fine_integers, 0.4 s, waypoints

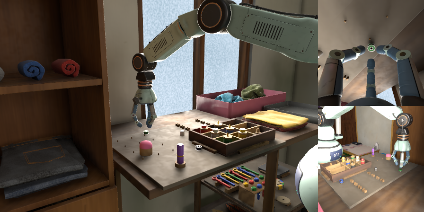R 644 -55 57, 1 1 -100, 97 -24 1, 28, tips 0 -22 146, 19 11 146, -19 11 147. Base. Camera 1 731 366, 57 -79 -23, -81 -59 -2
64438,-5500,5718,-24691,-19423,-135,2849,0,-2214,14615,1938,1079,14620,-1939,1126,14659,0,0,0

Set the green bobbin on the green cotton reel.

64514,-5602,4541,-24743,-19413,-181,3093,0,-2254,14623,1992,1103,14623,-1962,1129,14629,-13,1,1
